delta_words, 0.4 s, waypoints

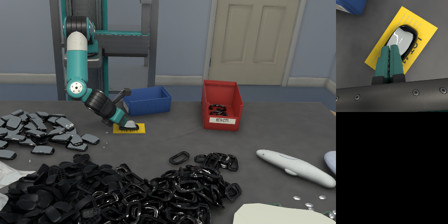R -134 746 1286, 46 72 52, 75 0 -66, 1. Camera 784, 3 47 88, 100 -6 0

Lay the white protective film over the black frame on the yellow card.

R right 0 tipaway 0 open 40
